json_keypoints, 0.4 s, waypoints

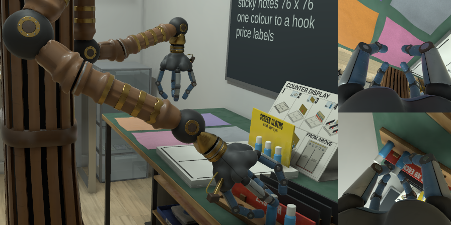R 391 -545 90, 73 -22 -64, 29 96 0, 17, tips 0 -12 179, 45 0 179, 0 25 180, -32 0 179. L 470 330 178, 0 0 -100, 97 -26 0, 60, tips 0 40 179, 40 0 179, 0 -40 179, -40 0 179. Base. Camera -239 -1459 548, 35 91 -23, 94 -35 4
{"right": {"points": [303.5, -518.2, 166.8, 386.0, -563.0, 89.7, 396.9, -527.3, 89.7], "thumb": [0.0, -12.1, 179.5], "index": [44.7, -0.2, 178.7], "middle": [-0.3, 24.8, 180.5], "ring": [-32.2, 0.2, 178.5]}, "left": {"points": [469.6, 329.8, 298.4, 508.5, 319.6, 178.5, 431.2, 340.4, 178.3], "thumb": [0.0, 39.8, 178.8], "index": [39.5, 0.0, 178.8], "middle": [0.0, -39.8, 178.8], "ring": [-39.5, 0.0, 178.8]}, "base": [0.0, 0.0, 0.000]}

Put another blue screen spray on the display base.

{"right": {"points": [303.7, -518.1, 173.6, 388.4, -555.7, 96.5, 394.9, -534.4, 96.5], "thumb": [0.0, -6.0, 177.6], "index": [44.3, -0.2, 178.8], "middle": [0.3, 21.5, 180.2]}, "left": {"points": [469.8, 329.7, 298.4, 508.8, 319.5, 178.4, 431.2, 340.4, 178.3], "index": [39.9, 0.0, 179.0], "middle": [0.0, -40.1, 179.0], "ring": [-39.9, 0.0, 179.0]}, "base": [0.0, 0.2, 0.000]}
